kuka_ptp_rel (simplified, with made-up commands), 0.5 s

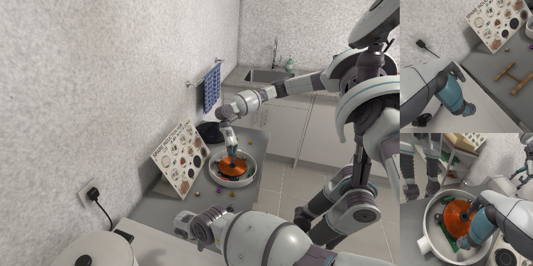R joints 63 44 -72 101 97 -72 -72, 527 -99 873, 0 -1 -100, -49 87 -1, 54, tips 21 7 154, 21 110 155, 9 54 92. L joints 28 93 -44 115 71 -27 14, 522 501 955, 1 0 -100, -95 31 -1, 50, tips 21 -10 153, 21 -106 155, 8 -54 93. Torso joints 550. Base. Camera 301 879 1702, 33 -76 -56, -93 -37 -4

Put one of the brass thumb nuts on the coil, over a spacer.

R: GRIP(83.4)
R: SET_thumb({thumb_x -0.1, thumb_y -15.3, thumb_z -1.7})
R: SET_index({index_x -0.2, index_y 14.9, index_z -2.3})
L: GRIP(49.4)
